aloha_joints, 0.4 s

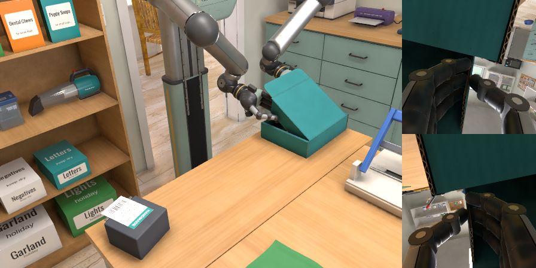R joints 77 14 -135 109 -67 -101 117, 539 -104 103, 96 6 -27, -3 99 14, 0, tips 0 -9 144, 23 5 145, 0 7 146, -23 7 146. L joints 78 15 -135 110 -67 -101 117, 534 109 103, 96 -6 -29, 2 99 -15, 0, tips 0 8 143, 23 -7 145, 0 -9 146, -23 -9 146. Torso joints 882. Base. Camera 1220 -960 706, -67 52 -52, 64 76 -7
[1.353, 0.254, -2.356, 1.924, -1.163, -1.758, 2.048, 0.00, 0.000, 0.008, 0.143, 0.023, -0.007, 0.145, 0.000, -0.009, 0.146, -0.023, -0.009, 0.146, 1.350, 0.237, -2.356, 1.899, -1.164, -1.760, 2.039, 0.00, 0.000, -0.009, 0.144, 0.023, 0.005, 0.145, 0.000, 0.007, 0.146, -0.023, 0.007, 0.146, 0.882, 0.000, 0.000, 0.000]

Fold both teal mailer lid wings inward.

[1.353, 0.255, -2.355, 1.925, -1.163, -1.758, 2.047, 0.00, 0.000, 0.004, 0.141, 0.023, -0.006, 0.145, 0.000, -0.006, 0.145, -0.023, -0.007, 0.145, 1.353, 0.236, -2.361, 1.898, -1.164, -1.757, 2.045, 0.00, 0.000, -0.010, 0.144, 0.023, 0.005, 0.145, 0.000, 0.008, 0.146, -0.023, 0.008, 0.146, 0.882, 0.000, 0.000, 0.000]
